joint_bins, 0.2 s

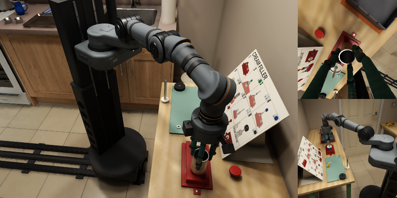R joints -13 33 74 27 -29 95 111, 702 -147 977, 0 0 -100, 34 -94 0, 50. Torso joints 857. Base. Camera 863 -567 1615, -51 55 -66, 75 66 -2

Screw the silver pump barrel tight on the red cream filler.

125 132 133 117 125 136 199 85 128 128 128 128
